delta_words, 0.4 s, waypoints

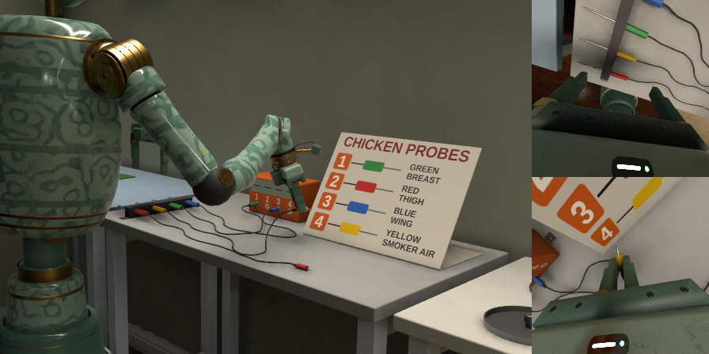R 94 374 1674, 32 94 8, 24 0 -97, 12. L -332 309 1898, -1 100 0, 78 1 -62, 110. Base. Camera 461, 0 17 98, 100 -1 0

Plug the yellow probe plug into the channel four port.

R left 50 down 14 away 136 ccw 27 close 12 L right 0
